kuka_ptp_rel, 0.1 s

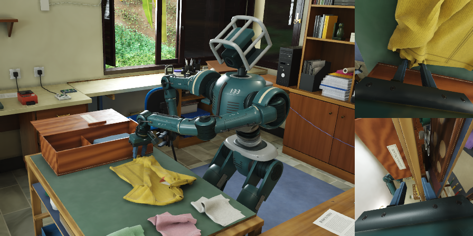R joints 37 86 -131 101 63 88 -105, 224 -381 0, 87 49 2, 3 0 -100, 40. L joints 76 -17 -87 51 81 -73 -23, 459 -210 44, 0 -27 -96, 100 0 0, 35. Torso joints 345. Base. Camera 1235 1148 764, -56 -76 -32, -81 58 3

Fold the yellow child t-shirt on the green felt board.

L: PTP_REL {A1 -0.27, A2 -0.12, A3 -0.11, A4 -0.28, A5 -0.14, A6 0.22, A7 -0.15}
